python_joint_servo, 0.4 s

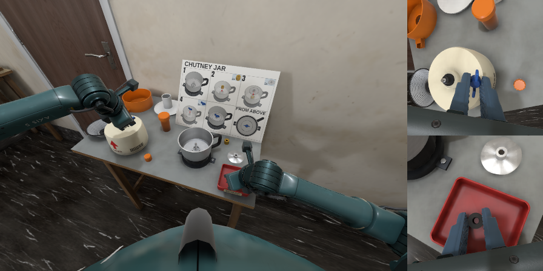R joints 31 41 -61 125 -158 79 51, 413 -117 28, 51 15 -85, 30 -95 1, 21. L joints 78 53 -80 105 -124 73 -1, 564 246 170, 55 1 -84, -69 -56 -46, 15. Torso joints 398. Base. Head -1 44. Camera 111 -2 530, 72 -2 -70, -3 -100 0
right.servo_j([0.536, 0.719, -1.065, 2.179, -2.763, 1.385, 0.886])
right.gripper.move(0.021)
left.servo_j([1.361, 0.929, -1.396, 1.840, -2.166, 1.269, -0.011])
left.gripper.move(0.015)
torso.move(0.398)
base.move(0.000, 0.000, 0.000)
head.move(-0.025, 0.773)

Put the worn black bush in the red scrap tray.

right.servo_j([0.532, 0.720, -1.067, 2.180, -2.767, 1.383, 0.888])
right.gripper.move(0.034)
left.gripper.move(0.000)
head.move(-0.027, 0.772)
